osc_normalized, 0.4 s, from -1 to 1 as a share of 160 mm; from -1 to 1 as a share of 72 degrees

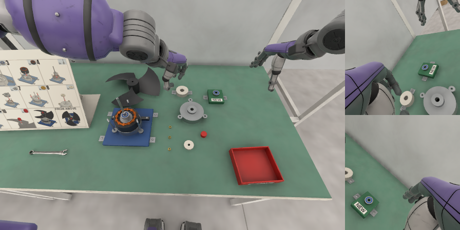R 528 -265 209, 0 0 -100, 97 23 0, 96, tips 15 -12 123, 21 106 124, 4 106 125, -13 107 122. L 481 23 197, 2 -1 -100, -85 53 -3, 17, tips 17 -24 107, 17 -69 108, 6 -43 74, -10 -40 66. Base. Head 4 55. Camera 115 6 536, 57 4 -82, 8 -100 0

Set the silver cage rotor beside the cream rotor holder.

[0.000, 0.000, 0.000, 0.000, 0.000, 0.000, -1.00, 0.000, 0.000, 0.000, 0.000, 0.000, 0.000, 0.000, 0.000, 0.000, 0.000, 0.000, 0.000, -0.147, 0.589, 0.001, -0.012, -0.017, 0.000, 0.70, 0.002, -0.006, -0.001, 0.000, 0.019, 0.000, 0.000, -0.006, -0.002, 0.000, 0.000, 0.000, 0.000, 0.000, 0.000, 0.000, 0.000]
